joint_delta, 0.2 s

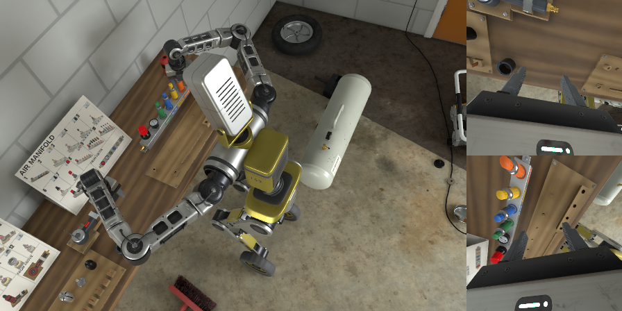R joints 108 48 -86 103 -74 104 -69, 420 -206 1003, 0 0 -100, -81 -59 0, 70. L joints 122 73 -110 104 101 -99 30, 399 375 958, 0 0 -100, 0 -100 0, 70. Torso joints 315. Base. Camera -395 591 2234, 32 -40 -86, -88 -46 -12

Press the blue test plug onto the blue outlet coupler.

done
